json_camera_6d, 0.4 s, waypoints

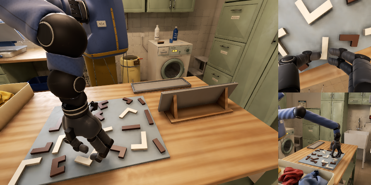R -161 202 427, 1 86 52, 96 13 -24, 19, tips 0 -22 158, 15 20 160, -15 20 160. Camera 430, -1 -86 -52
{"arm": {"position": [-0.161, 0.202, 0.427], "rotation": [0.274, -0.499, 0.822, 0.962, 0.135, -0.238], "gripper": 0.019, "thumb": [0.000, -0.022, 0.158], "index": [0.015, 0.020, 0.160], "middle": [-0.015, 0.020, 0.160]}}

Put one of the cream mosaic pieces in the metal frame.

{"arm": {"position": [-0.161, 0.219, 0.437], "rotation": [0.274, -0.499, 0.822, 0.962, 0.135, -0.238], "gripper": 0.019, "thumb": [0.000, -0.021, 0.158], "index": [0.015, 0.020, 0.160], "middle": [-0.015, 0.020, 0.160]}}
